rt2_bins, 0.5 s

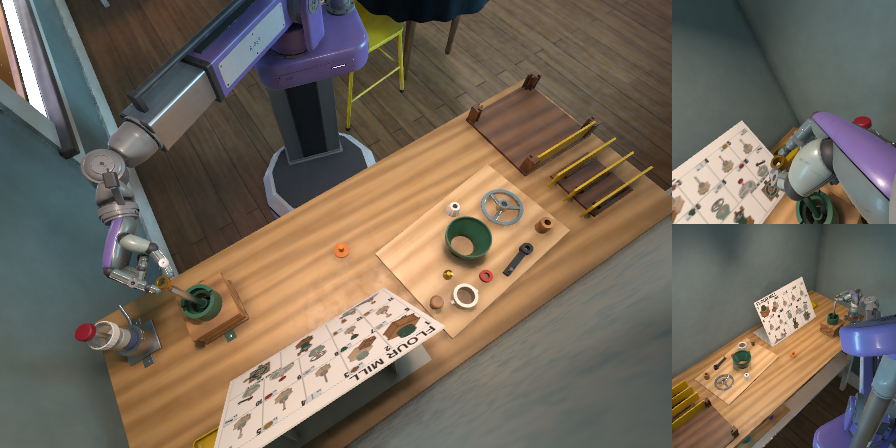R 733 -364 272, 64 64 -43, 71 -71 0, 2, tips 15 30 122, 16 63 122, 7 33 70, -8 28 64, -17 31 56. Base. Camera 980 -56 843, -42 4 -91, 25 97 -8

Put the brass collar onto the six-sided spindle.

0 129 127 119 128 128 128 255 128 128 128 128 128 128 128 128 128 128 128 128 128 128 128 128 128 128
